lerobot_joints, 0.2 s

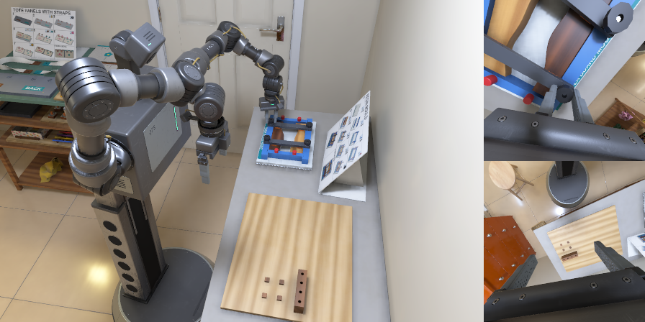R joints 161 17 -125 123 -42 52 -163, 364 -130 494, 0 0 -100, 0 100 0, 110. L joints 48 91 -76 95 -62 -2 -148, 301 650 81, 0 0 -100, -88 -48 0, 29. Torso joints 802. Base. Camera 735 -898 1282, -26 69 -67, 94 34 -1
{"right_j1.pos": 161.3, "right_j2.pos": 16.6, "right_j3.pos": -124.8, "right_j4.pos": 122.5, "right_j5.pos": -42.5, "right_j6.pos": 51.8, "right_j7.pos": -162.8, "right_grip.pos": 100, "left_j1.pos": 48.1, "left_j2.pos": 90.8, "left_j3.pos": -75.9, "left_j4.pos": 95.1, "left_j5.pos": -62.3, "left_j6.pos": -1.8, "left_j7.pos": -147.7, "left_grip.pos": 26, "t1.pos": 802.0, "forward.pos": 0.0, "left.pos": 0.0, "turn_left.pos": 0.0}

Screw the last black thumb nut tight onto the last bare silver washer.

{"right_j1.pos": 161.4, "right_j2.pos": 16.7, "right_j3.pos": -124.8, "right_j4.pos": 122.5, "right_j5.pos": -42.5, "right_j6.pos": 52.0, "right_j7.pos": -162.9, "right_grip.pos": 100, "left_j1.pos": 48.2, "left_j2.pos": 91.0, "left_j3.pos": -75.5, "left_j4.pos": 95.3, "left_j5.pos": -62.7, "left_j6.pos": -1.8, "left_j7.pos": -147.6, "left_grip.pos": 16, "t1.pos": 801.0, "forward.pos": 0.0, "left.pos": 0.0, "turn_left.pos": 0.0}
